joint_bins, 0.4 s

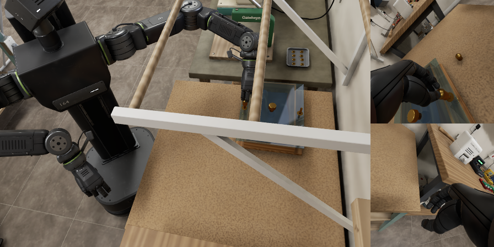R joints 120 29 -121 119 -114 55 -94, 490 -41 148, 0 1 -100, 97 26 0, 20, tips 13 23 105, 20 56 105, 6 55 105, -8 34 55, -18 33 50. L joints 107 101 -106 88 116 -67 -55, 392 547 117, 0 0 -100, -81 58 0, 2, tips 13 -32 104, 20 -47 105, 5 -48 105, -8 -34 56, -18 -33 50. Torso joints 591. Base. Camera 980 108 937, -58 18 -79, 45 89 -12

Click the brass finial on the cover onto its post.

128 127 128 127 128 128 128 65 128 128 128 128 128 128 128 128 128 128 128 128 128 128 128 124 127 122 126 132 136 122 12 128 128 128 128 128 128 128 128 128 128 128 128 128 128 128 128 128 128 128
